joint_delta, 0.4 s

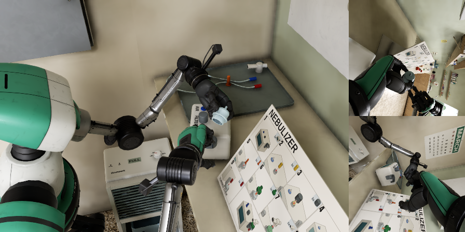R joints 84 50 -46 121 91 -57 -37, 496 -28 227, 59 29 -75, -11 95 28, 33, tips 15 14 125, 15 80 125, 6 44 74, -10 40 66, -21 39 60. L joints 57 15 1 97 82 -93 97, 567 91 247, -16 -97 16, -67 23 71, 17, tips 15 -25 124, 15 -69 125, 7 -45 63, -11 -42 56, -22 -42 51. Torso joints 174. Base. Camera 363 -643 867, 8 77 -64, 99 -15 -7

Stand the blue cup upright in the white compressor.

R533464501478562463319500t500501500i500500500m500500500r500500500l501500500 L475469518539556490555485t501483496i502516496m500500500r500500500l501501501 B500500500
